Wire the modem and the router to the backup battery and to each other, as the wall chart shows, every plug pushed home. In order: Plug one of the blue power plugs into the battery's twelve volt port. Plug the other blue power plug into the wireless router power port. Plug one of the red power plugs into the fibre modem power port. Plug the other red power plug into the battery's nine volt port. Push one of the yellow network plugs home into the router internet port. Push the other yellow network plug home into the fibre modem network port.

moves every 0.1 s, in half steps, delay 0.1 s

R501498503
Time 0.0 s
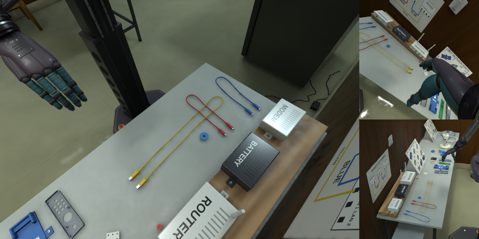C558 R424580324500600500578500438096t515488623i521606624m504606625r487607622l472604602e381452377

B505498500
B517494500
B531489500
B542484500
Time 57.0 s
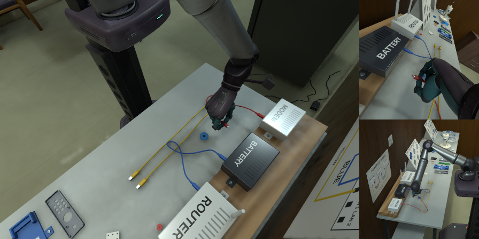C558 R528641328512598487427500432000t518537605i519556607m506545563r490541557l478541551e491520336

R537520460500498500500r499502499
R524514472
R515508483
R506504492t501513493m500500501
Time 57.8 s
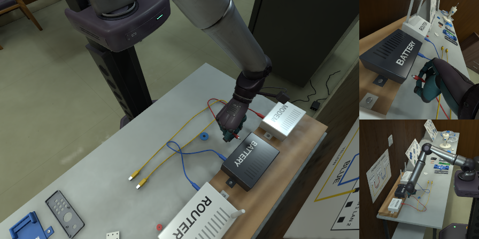C558 R535645320512598488428500431000t517536605i519556607m506545563r490543556l478542550e493526335

R507498490500498500500
R510498487
R510498489
R509498491
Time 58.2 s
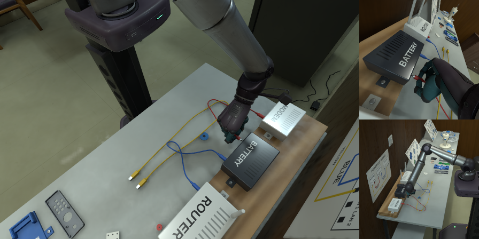C558 R536644319512599488428500431000t517536605i519556607m506545563r490543556l478542550e493526335

R506498492
R508498493
R511498492t503514493i503486491
Rt504517490i504483488
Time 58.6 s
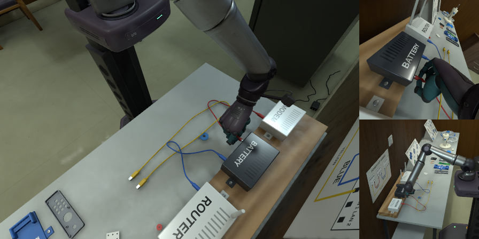C558 R537644317512599488428500431000t517537605i519556607m506545563r490543556l478542550e494527335

R509498495t504520488i505480486
Rt504522485i505478483
Rt505525483i506476480
Rt506527480i507474477
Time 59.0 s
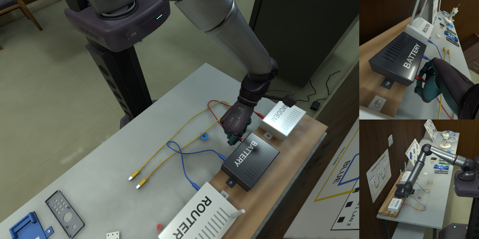C558 R538644317512599488428500431000t517537605i519556607m506545563r490543556l478542550e494527335

hold
R506496496
R510496494
R512496493
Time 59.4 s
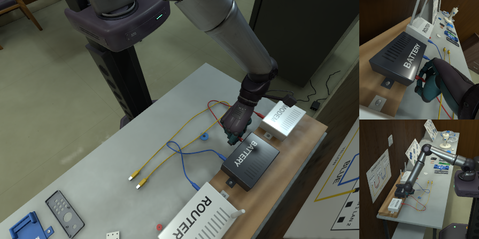C558 R538644317512599488428500431000t517538605i519557607m506545563r490543556l478542550e494527335

R515496492
R516496490
R519494489
R521494488
